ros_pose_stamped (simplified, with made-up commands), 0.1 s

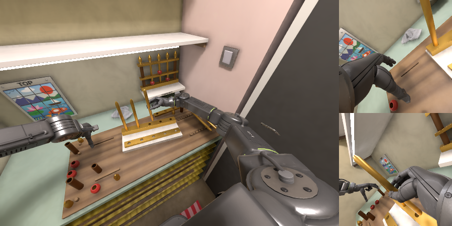R 609 -167 199, -30 94 -15, 95 31 7, 12, tips 13 27 104, 20 52 105, 5 51 105, -9 35 47, -19 35 43. L 584 140 145, 0 0 -100, -100 0 0, 81, tips 13 11 103, 20 -89 104, 5 -90 105, -8 -34 56, -18 -33 50. Base. Camera 129 -39 592, 66 -34 -67, -46 -89 0
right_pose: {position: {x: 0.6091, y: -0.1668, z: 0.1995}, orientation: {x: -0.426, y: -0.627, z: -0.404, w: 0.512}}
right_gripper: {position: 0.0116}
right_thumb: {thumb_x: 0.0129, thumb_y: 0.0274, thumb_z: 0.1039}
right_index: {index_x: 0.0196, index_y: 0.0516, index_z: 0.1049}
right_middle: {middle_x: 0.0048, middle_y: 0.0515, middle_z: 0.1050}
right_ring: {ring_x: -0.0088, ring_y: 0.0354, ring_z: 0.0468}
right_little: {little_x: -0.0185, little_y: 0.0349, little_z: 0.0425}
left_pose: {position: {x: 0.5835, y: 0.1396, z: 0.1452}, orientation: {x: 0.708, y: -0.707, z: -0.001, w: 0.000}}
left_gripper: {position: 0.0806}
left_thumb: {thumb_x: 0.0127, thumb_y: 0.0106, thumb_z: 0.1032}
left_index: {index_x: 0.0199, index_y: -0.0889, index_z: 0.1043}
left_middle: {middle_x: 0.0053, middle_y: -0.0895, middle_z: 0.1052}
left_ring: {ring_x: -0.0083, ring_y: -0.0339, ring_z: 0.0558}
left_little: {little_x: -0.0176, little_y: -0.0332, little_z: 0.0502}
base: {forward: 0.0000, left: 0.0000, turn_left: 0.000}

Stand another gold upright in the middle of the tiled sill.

right_pose: {position: {x: 0.6150, y: -0.1583, z: 0.1912}, orientation: {x: -0.448, y: -0.560, z: -0.443, w: 0.537}}
right_gripper: {position: 0.0000}
right_thumb: {thumb_x: 0.0139, thumb_y: 0.0383, thumb_z: 0.1007}
right_index: {index_x: 0.0191, index_y: 0.0465, index_z: 0.1036}
right_middle: {middle_x: 0.0054, middle_y: 0.0459, middle_z: 0.1029}
right_ring: {ring_x: -0.0090, ring_y: 0.0355, ring_z: 0.0467}
right_little: {little_x: -0.0182, little_y: 0.0349, little_z: 0.0424}
left_pose: {position: {x: 0.5836, y: 0.1395, z: 0.1450}, orientation: {x: 0.708, y: -0.707, z: -0.001, w: 0.000}}
left_thumb: {thumb_x: 0.0127, thumb_y: 0.0103, thumb_z: 0.1033}
left_middle: {middle_x: 0.0048, middle_y: -0.0896, middle_z: 0.1052}
left_ring: {ring_x: -0.0084, ring_y: -0.0340, ring_z: 0.0556}
left_little: {little_x: -0.0177, little_y: -0.0330, little_z: 0.0505}
